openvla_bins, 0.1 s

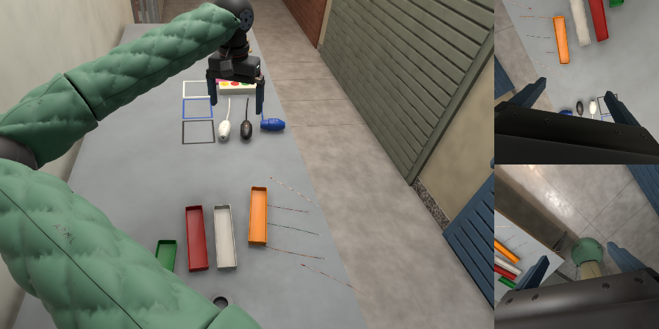R 523 15 575, -5 73 68, 89 34 -30, 110. L -28 -150 783, 1 75 67, -93 -23 28, 110. Camera 751, 5 -72 -69

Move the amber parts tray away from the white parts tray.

128 128 128 128 128 128 255 128 132 131 126 127 126 255
